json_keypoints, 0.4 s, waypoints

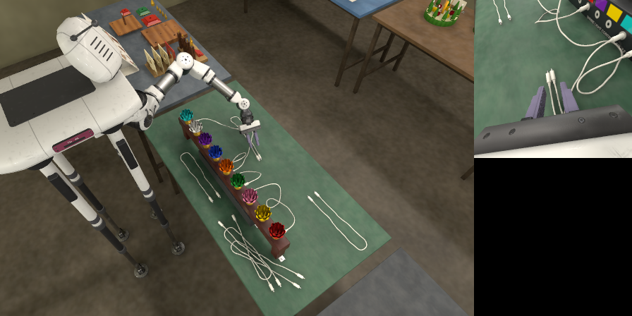R 713 -250 859, -17 -68 -71, -97 25 0, 29. Base. Camera 53 -1069 2248, 32 47 -82, 81 -58 -2
{"arm": {"points": [734.1, -168.3, 943.4, 737.0, -256.6, 858.6, 689.5, -244.4, 858.4]}, "base": [0.0, 0.0, 0.000]}

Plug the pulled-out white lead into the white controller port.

{"arm": {"points": [752.6, -171.5, 912.1, 751.0, -259.4, 827.9, 712.2, -249.4, 827.7]}, "base": [0.0, -0.1, 0.000]}
